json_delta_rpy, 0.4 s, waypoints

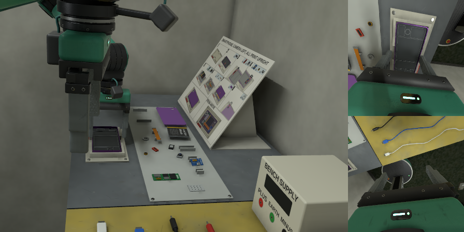R 436 -245 263, 0 0 -100, 0 -100 0, 110. L 430 248 36, 0 -1 -100, -100 -10 0, 79. Base. Camera 496 -703 451, 11 93 -35, 99 -8 10

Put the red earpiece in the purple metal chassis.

{"right": {"position": {"x": 0.3, "y": 0.1, "z": -0.1}}, "left": {"position": {"x": 49.8, "y": -8.5, "z": 12.0}, "rotation": {"roll": 0.1, "pitch": -0.3, "yaw": -24.0}, "grip": 0.35}}
